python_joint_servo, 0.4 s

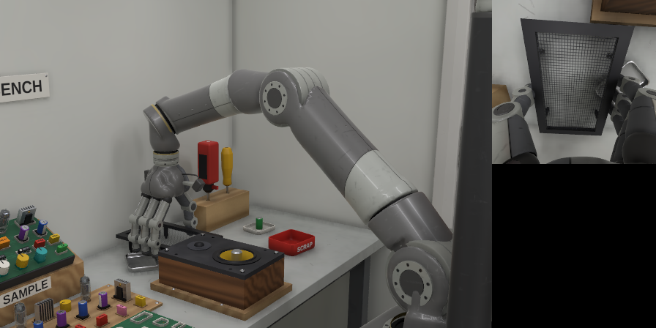R joints 6 46 3 62 -27 85 -125, 748 -53 837, 0 -1 -100, -13 99 -1, 132, tips 0 -80 176, 30 75 178, 0 75 178, -30 75 178. Torso joints 573. Base. Camera -342 869 1341, 66 -72 -23, -74 -68 1
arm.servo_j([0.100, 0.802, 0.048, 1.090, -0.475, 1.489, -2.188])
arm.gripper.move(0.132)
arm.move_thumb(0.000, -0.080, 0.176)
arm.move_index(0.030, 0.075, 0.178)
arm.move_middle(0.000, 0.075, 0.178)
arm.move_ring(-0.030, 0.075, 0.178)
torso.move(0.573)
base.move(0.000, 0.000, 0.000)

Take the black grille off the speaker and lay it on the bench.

arm.servo_j([0.100, 0.800, 0.050, 1.100, -0.470, 1.474, -2.182])
arm.gripper.move(0.128)
arm.move_thumb(0.000, -0.081, 0.176)
arm.move_index(0.030, 0.076, 0.178)
arm.move_middle(0.000, 0.076, 0.178)
arm.move_ring(-0.030, 0.076, 0.179)
base.move(0.000, 0.000, 0.001)
